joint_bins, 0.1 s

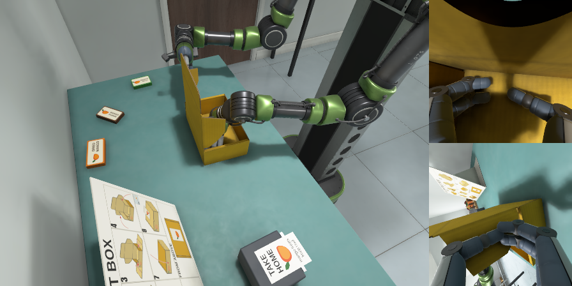R joints 21 8 86 99 -92 99, 551 -162 142, 22 83 -52, -22 -48 -85, 0, tips 0 -4 128, 12 4 130, -12 6 130. L joints -21 5 92 29 -67 90, 564 15 4, 46 6 -89, -9 -99 -11, 24, tips 0 19 125, 12 -23 131, -12 -22 127. Torso joints 615. Base. Camera 771 521 714, -27 -56 -78, -91 41 2

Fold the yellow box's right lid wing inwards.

119 128 127 127 136 126 0 128 128 128 128 128 128 128 128 128 128 128 128 128 128 128 60 128 128 128 128 128 128 128 128 128 128 128 128 128
